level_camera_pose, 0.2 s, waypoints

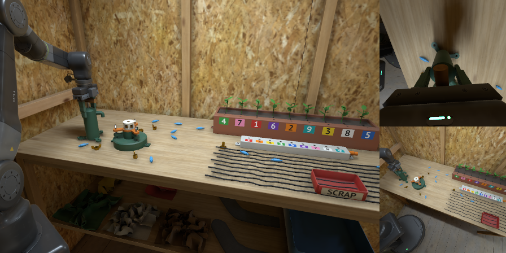R -448 352 1020, 0 100 0, 26 0 96, 58. Base. Camera 1341, 0 38 93, 100 0 0
R388588505500600500526500596058 B500500500

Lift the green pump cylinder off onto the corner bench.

R388589505500600500526500596045
